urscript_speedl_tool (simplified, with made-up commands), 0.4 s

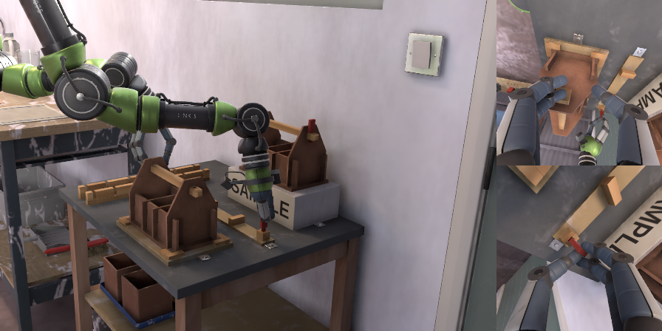R 58 485 1151, 19 89 40, -5 -40 91, 0, tips 0 -4 144, 12 11 147, -12 1 144. L -219 401 1288, 16 93 -33, 75 10 65, 36, tips 0 27 146, 12 -26 146, -12 -26 146. Base. Camera 553, 1 30 95, 100 -3 0

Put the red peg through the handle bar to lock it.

right: speedl(in_tool([-0.025, 0.048, -0.111, 0.00, 0.00, 0.00]), a=5)
right: rq_move(255)
right: set_thumb([0.000, 0.000, 0.000])
right: set_index([0.000, -0.003, -0.003])
right: set_middle([0.000, 0.000, 0.000])
left: speedl(in_tool([0.000, 0.000, 0.000, 0.00, 0.00, 0.00]), a=5)
left: rq_move(183)
left: set_thumb([0.000, 0.000, 0.000])
left: set_index([0.000, 0.000, 0.000])
left: set_middle([0.000, 0.000, 0.000])
set_base([0.000, 0.000, 0.000])
